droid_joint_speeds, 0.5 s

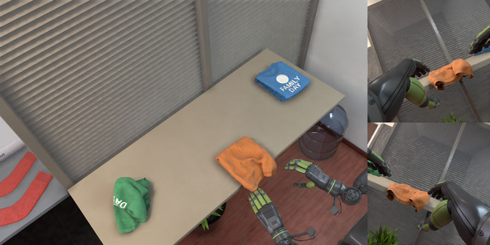R joints 34 48 -100 121 -71 -74 121, 389 -86 19, 76 35 -55, 59 0 81, 77, tips 15 0 124, 21 93 125, 4 93 125, -13 94 121, -28 93 108. L joints 33 46 -97 120 -71 -72 120, 396 78 21, 77 -34 -53, -57 1 -82, 78, tips 15 -1 124, 21 -93 125, 4 -93 125, -13 -94 122, -27 -94 107. Torso joints 479. Base. Camera 74 561 1290, 52 -31 -79, -63 -76 -12

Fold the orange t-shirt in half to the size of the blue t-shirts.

[-0.03, -0.09, 0.00, -0.23, -0.20, -0.03, 0.13, 0.21, 0.000, 0.002, 0.000, 0.000, 0.000, 0.000, 0.000, -0.002, 0.000, 0.000, 0.000, 0.000, 0.000, 0.000, 0.000, 0.00, -0.09, 0.01, -0.20, -0.16, -0.01, 0.10, 0.21, 0.000, 0.000, 0.000, 0.000, 0.002, 0.000, 0.000, 0.002, 0.000, 0.000, 0.002, 0.000, 0.001, 0.002, 0.000, 0.000, 0.000, 0.000, 0.000]
